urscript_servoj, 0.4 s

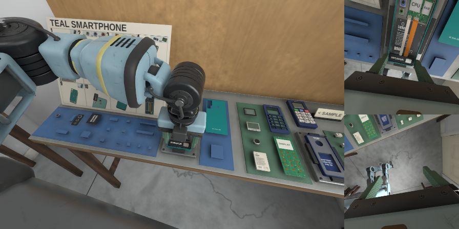R joints 63 131 -5 124 136 -93 22, 286 -408 286, 0 0 -100, 0 -100 0, 110. L joints 129 24 -98 114 -88 83 -85, 429 58 36, 1 1 -100, 10 -99 -1, 70. Torso joints 324. Base. Head 16 50. Camera 214 21 417, 62 18 -77, 28 -96 0
servoj([1.0926, 2.2882, -0.0814, 2.1637, 2.3772, -1.6218, 0.3871]) # right
rq_move(0) # right
servoj([2.2474, 0.4204, -1.7165, 1.9895, -1.5364, 1.4468, -1.4772]) # left
rq_move(92) # left
set_torso([0.324])
set_base([0.000, 0.000, 0.0000])
set_head([0.2786, 0.8722])

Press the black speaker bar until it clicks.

servoj([2.2487, 0.4208, -1.7152, 1.9898, -1.5345, 1.4480, -1.4775]) # left
rq_move(184) # left
set_base([0.000, 0.000, -0.0001])
